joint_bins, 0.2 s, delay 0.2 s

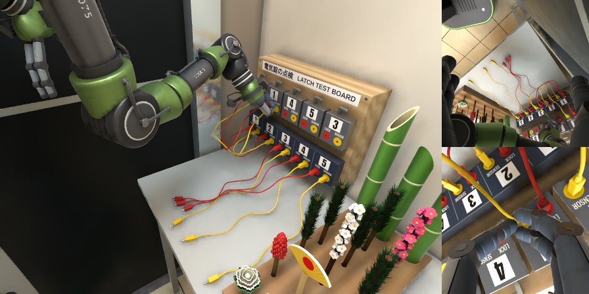R joints 36 3 99 -38 -93 -29, 434 -598 1026, 42 -61 -68, 90 17 40, 0, tips 0 -6 144, 12 8 146, -12 6 146. L joints -60 -2 140 -25 -94 -144, 307 -86 1184, 8 -22 -97, 95 -26 14, 126, tips 0 75 145, 12 -74 147, -12 -74 147. Torso joints 797. Base. Camera -282 -404 1370, 83 -4 -56, -5 -100 0

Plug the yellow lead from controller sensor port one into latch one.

126 124 133 128 126 128 0 128 128 128 128 128 128 128 128 128 128 128 128 128 128 128 255 128 128 128 128 128 128 128 128 128 128 128 128 128
